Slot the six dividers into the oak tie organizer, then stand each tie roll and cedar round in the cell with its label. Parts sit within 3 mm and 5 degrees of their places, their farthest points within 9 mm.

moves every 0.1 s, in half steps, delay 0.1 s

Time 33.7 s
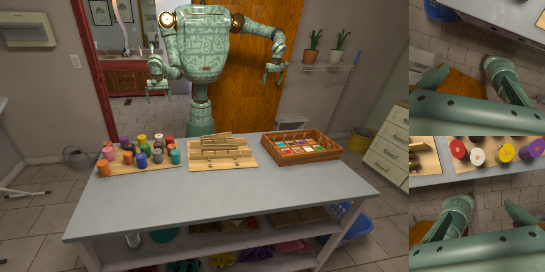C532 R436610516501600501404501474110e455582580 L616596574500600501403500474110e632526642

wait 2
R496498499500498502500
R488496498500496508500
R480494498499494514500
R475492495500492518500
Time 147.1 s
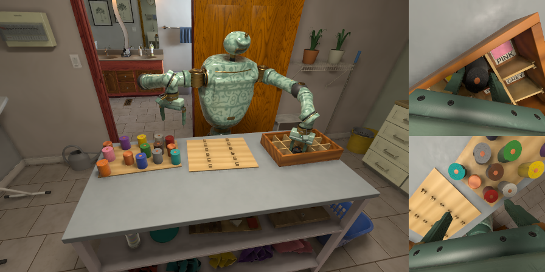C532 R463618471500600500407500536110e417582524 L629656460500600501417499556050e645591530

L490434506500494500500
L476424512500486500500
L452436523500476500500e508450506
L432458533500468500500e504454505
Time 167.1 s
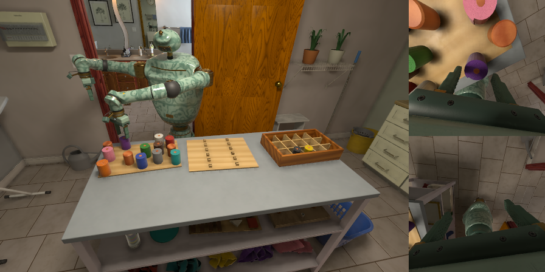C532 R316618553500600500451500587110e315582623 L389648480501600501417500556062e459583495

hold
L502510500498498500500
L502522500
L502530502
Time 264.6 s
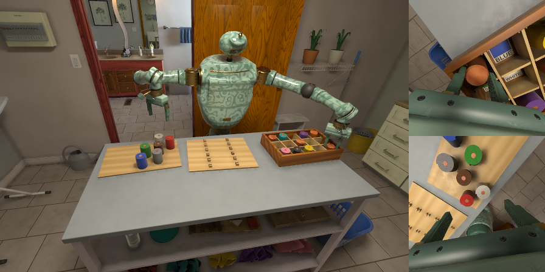C532 R442618482500600500414500551110e405582542 L682654471500600501417500556046e666596541

L500500500500500500510
L500500500500500500505
hold
hold
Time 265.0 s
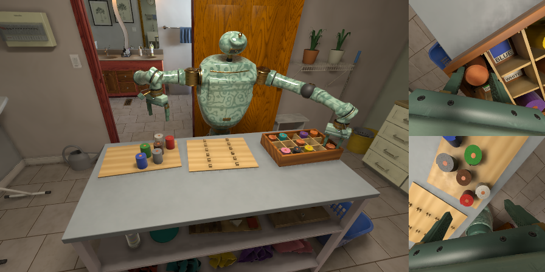C532 R442618482500600500414500551110e405582542 L682654471500600501417500556051e666596541

L499486502
L497462501
L484440499500498500500
L461428496500494500500
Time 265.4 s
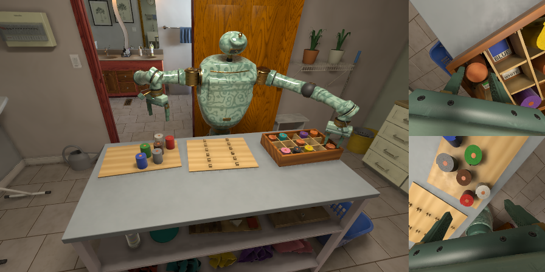C532 R442618482500600500414500551110e405582542 L680647471500600501417500555051e666593541

L434440496501490498500
L408466492500486500500
L392486491500482500500
L386496489502480501500
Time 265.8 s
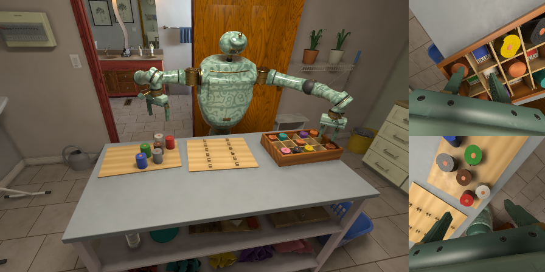C532 R442618482500600500414500551110e405582542 L663639469501600500412501547051e667589541

L386500489502480501500
L388500490499480502500e480488471
L386500489499480502500
L386500489499480502500
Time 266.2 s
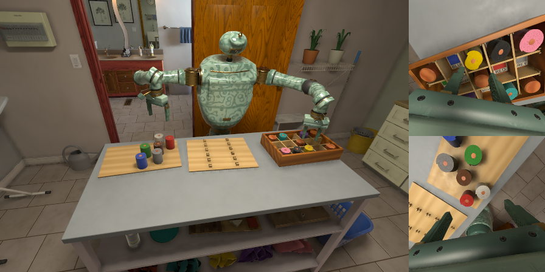C532 R442618482500600500414500551110e405582542 L639639466501600500406501533051e662587535

L388500490499480502500
L388500490499480502500
L388500490500480500500
L390498490500480500500
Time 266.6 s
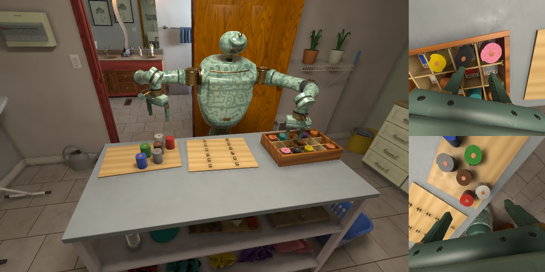C532 R442618482500600500414500551110e405582542 L615639464501600500402501518051e653585525

L398498491499484502500
L408498492499486502500
L425500493499490502500
L440500496
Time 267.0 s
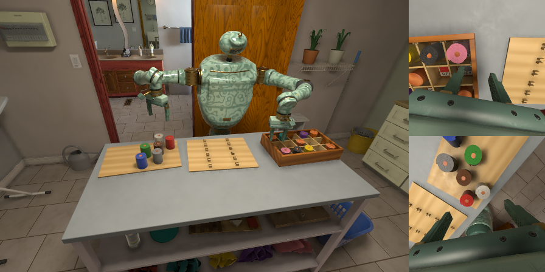C532 R442618482500600500414500551110e405582542 L595639462501600500400501508051e642584516

L463500499500498500500
L484498499
hold
hold
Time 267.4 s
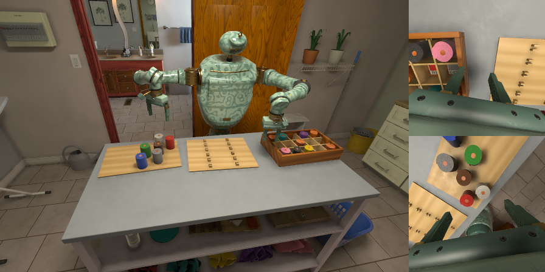C532 R442618482500600500414500551110e405582542 L590639462501600500400501507051e639583514

hold
B500498498
B501491492
B502482482
B503472472
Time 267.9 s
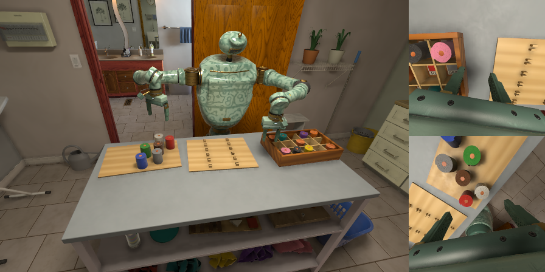C532 R438617483500600500415500553110e401582545 L587639460500600500400500508051e634583511

B504463463
B505455457
B505450451
B505445445
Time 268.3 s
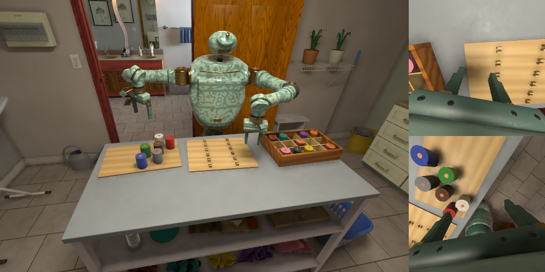C532 R410618491500600500421500562110e378582558 L554639451500600500402500520051e605583495

B505442443
B505440441
B505441442
B505442443
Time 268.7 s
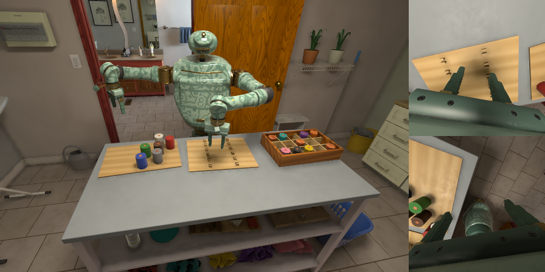C532 R369618509500600500433500574110e350582581 L505639445501600500407501536051e562583480

B505445447
B504450451
B504457457
B504464464
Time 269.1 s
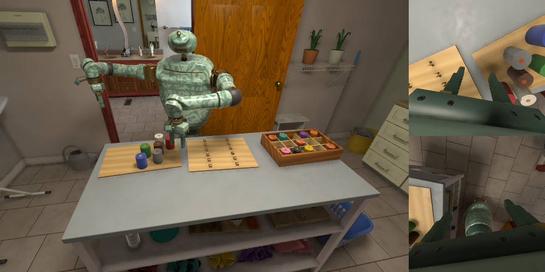C532 R336618531501600500445500584110e329582603 L461639447501600500413501550051e524583472

B503473473
B502483483
B501492493
hold
